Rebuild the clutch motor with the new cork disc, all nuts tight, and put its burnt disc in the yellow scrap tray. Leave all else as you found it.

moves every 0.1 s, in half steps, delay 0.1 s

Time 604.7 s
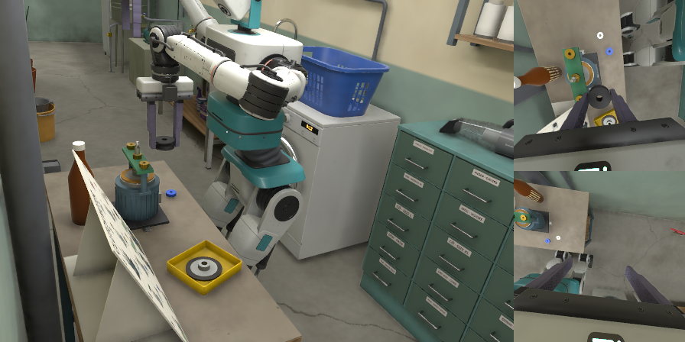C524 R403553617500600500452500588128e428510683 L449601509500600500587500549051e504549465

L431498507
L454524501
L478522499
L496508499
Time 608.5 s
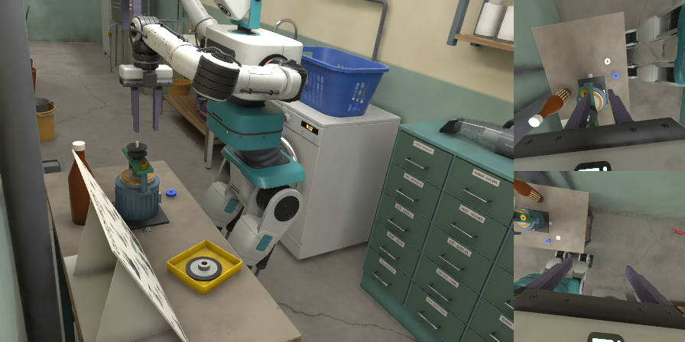C524 R403553617500600500452500588128e428510683 L436606535500600499587501549042e483548477

L505572565
L503582550
L502588538
L502592531e480540517
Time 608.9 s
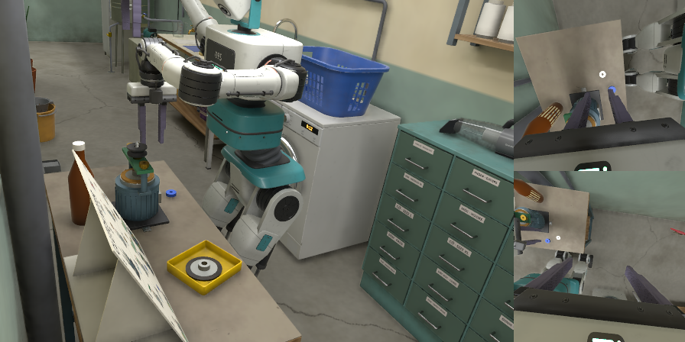C524 R403553617500600500452500588128e428510683 L437621546500600500587500549042e477554481

Re500504500 L502592524e485542514
L500590520
L500586517
L502576511
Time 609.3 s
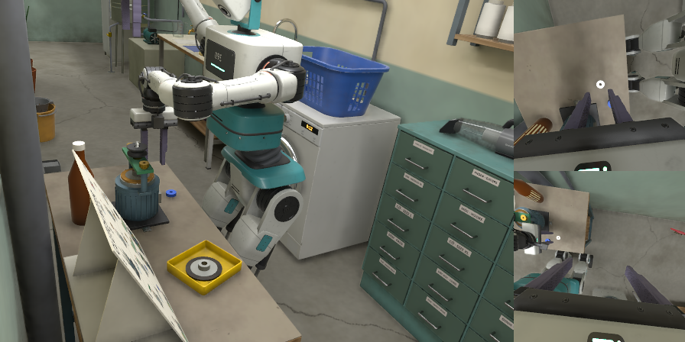C524 R403553617500600500452500588128e428511683 L437641551500600500587500549042e473564485

L501560506
L500532503
L500510500
hold
